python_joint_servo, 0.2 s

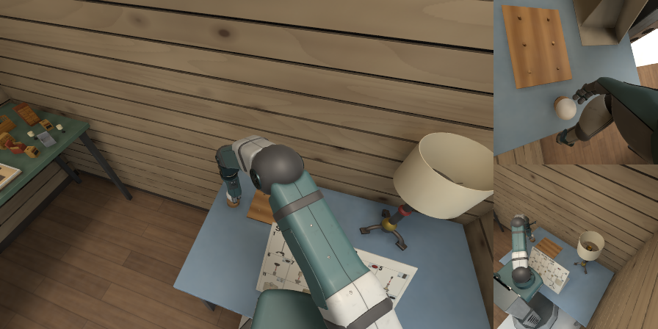R joints -45 64 73 43 -171, 510 427 878, 48 35 -80, -65 -48 -60, 73, tips 15 3 125, 24 90 126, 7 91 125. Torso joints 742. Base. Camera 12 197 1692, 60 20 -78, 32 -95 0
arm.servo_j([-0.792, 1.111, 1.281, 0.755, -2.984])
arm.gripper.move(0.073)
arm.move_thumb(0.015, 0.003, 0.125)
arm.move_index(0.024, 0.090, 0.126)
arm.move_middle(0.007, 0.091, 0.125)
torso.move(0.742)
base.move(0.000, 0.000, 0.000)

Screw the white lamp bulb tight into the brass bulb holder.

arm.servo_j([-0.793, 1.138, 1.269, 0.739, -2.982])
arm.move_index(0.024, 0.091, 0.126)
arm.move_middle(0.007, 0.091, 0.126)
